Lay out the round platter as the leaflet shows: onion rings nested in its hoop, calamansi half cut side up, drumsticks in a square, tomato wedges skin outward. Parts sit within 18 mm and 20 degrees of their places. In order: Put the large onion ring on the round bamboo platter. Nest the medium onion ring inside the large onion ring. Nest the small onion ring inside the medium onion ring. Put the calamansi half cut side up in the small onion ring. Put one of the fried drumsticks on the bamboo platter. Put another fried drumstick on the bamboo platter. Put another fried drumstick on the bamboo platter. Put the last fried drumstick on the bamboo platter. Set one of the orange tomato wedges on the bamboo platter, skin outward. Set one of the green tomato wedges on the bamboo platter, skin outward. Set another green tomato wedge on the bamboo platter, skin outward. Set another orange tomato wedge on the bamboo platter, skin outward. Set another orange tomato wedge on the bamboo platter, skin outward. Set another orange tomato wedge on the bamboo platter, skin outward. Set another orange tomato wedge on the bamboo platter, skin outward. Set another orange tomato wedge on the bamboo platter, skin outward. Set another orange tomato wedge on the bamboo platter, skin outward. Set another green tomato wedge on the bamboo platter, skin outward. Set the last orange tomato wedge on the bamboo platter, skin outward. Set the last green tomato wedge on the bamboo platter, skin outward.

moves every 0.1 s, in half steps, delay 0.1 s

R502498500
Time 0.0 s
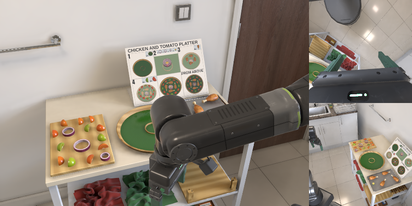C534 R506648360500600500451500413110e592557358

B503501500
R502500502 B510502500
B520504500
B531507500
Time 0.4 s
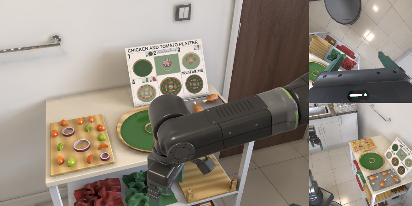C534 R504648361500600500451500413110e591557358

B541509500
B549510500
B555512500
B561513500
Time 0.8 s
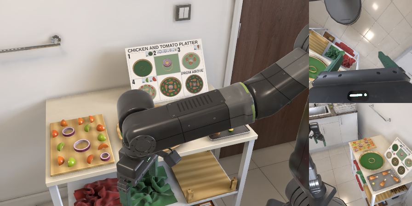C534 R485648367500600500451500413110e575557363

B565514500
B567514500
B567514500
B566514501
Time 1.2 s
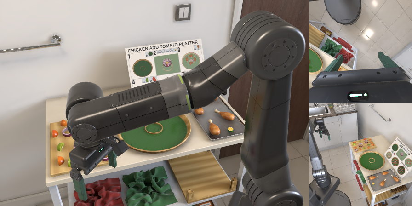C534 R458648375500600500451500413110e548557371

R502498500 B563514501
B559513500
B553511500
B546509500
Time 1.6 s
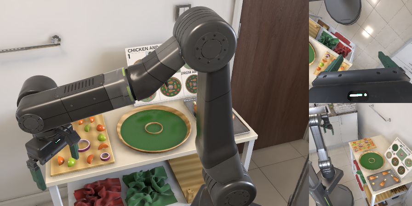C534 R432648383500600500451500413110e521557379

B537508500
B527506500
B517504500
hold
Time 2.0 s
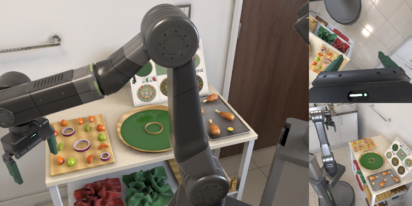C534 R418648387500600500451500413110e506556385

hold
hold
hold
hold
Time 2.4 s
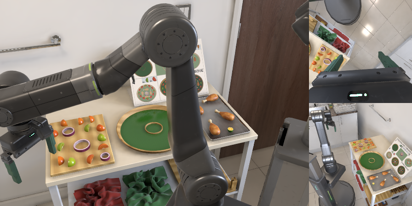C534 R418648387500600500451500413110e504556385

R503504510500500500471
R503512524
R503528548
R504542568
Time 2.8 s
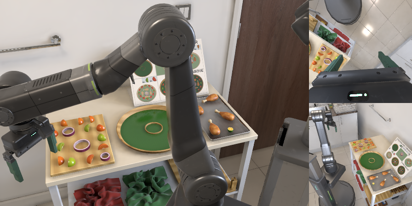C534 R417650391500600500451500413110e503557386

R506556594
R507566614
R505572622
R505572622
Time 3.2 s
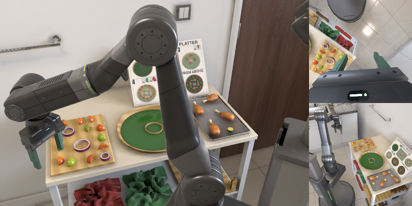C534 R418663412500600499451500413081e497558390

R505572622
R507574622
R507574622
R505572622
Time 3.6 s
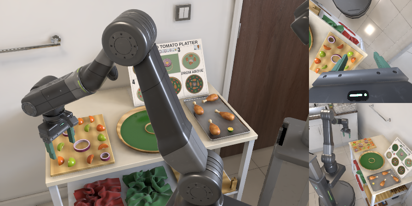C534 R419679438500600499451500413081e485564401

R505572624
R505572622
R505568610
R504562598
